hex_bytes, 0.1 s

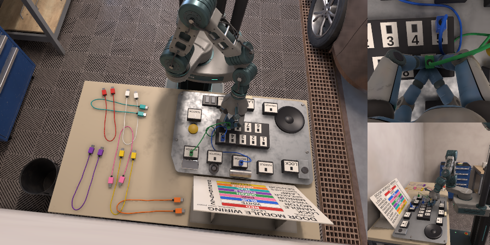R 204 1013 412, -8 93 -35, -61 23 76, 7, tips 0 -17 155, 19 0 157, 0 9 152, -9 0 152. Base. Camera 1074, 1 93 38, 100 -1 0

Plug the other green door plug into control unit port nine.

7F080781C800800800FFF800800800800800800800800800800800800800800800
